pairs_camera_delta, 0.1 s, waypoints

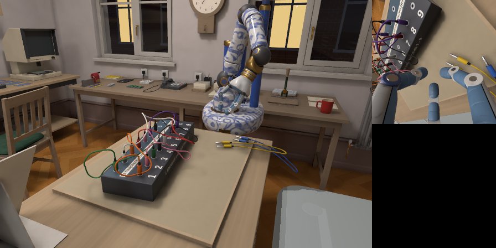R 162 -59 1010, -54 83 17, 84 54 2, 24, tips 0 -21 147, 17 10 147, -17 10 147. Base. Camera 478, 1 -93 -36

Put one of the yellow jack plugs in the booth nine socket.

position x=+31 y=+48 z=+18 rotation rx=+3.7 ry=-2.5 rz=+1.3 grip=+1 thumb thumb_x=+0 thumb_y=+0 thumb_z=+0 index index_x=+0 index_y=+0 index_z=+0 middle middle_x=+0 middle_y=+0 middle_z=+0 | base forward=+0 left=+0 turn_left=+0.0
